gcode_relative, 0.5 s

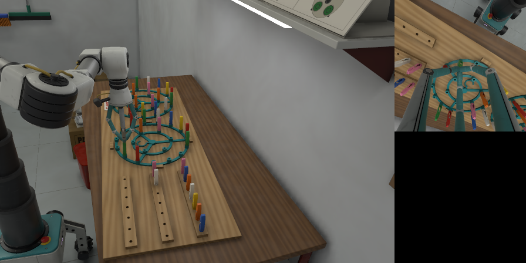R 456 -125 101, 3 -3 -100, 0 100 -3, 0, tips 0 -7 199, 5 1 196, -5 1 196. Base. Camera 436 -1111 769, 24 81 -54, 97 -24 7

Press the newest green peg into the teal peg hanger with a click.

G91 G1 X1.0 Y-0.7 Z21.0
M100 (thumb) 0.0 -4.8 1.1
M100 (index) 0.6 -0.8 -0.9
M100 (middle) -1.1 0.1 -0.8
